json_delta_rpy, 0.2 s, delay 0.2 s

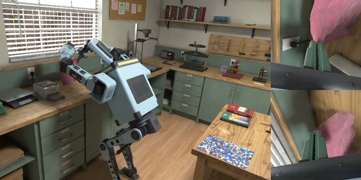R 734 -134 269, 65 0 -76, -76 0 -65, 2. L 736 84 268, 64 -1 -77, -77 1 -64, 2. Base. Camera -915 1332 735, 51 -79 -34, -83 -56 7

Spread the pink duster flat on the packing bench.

{"right": {"position": {"x": -6.0, "y": -0.5, "z": -10.4}, "rotation": {"roll": -0.2, "pitch": 0.5, "yaw": 0.0}, "grip": 0.00}, "left": {"position": {"x": -6.5, "y": 1.3, "z": -9.5}, "grip": 0.03}}
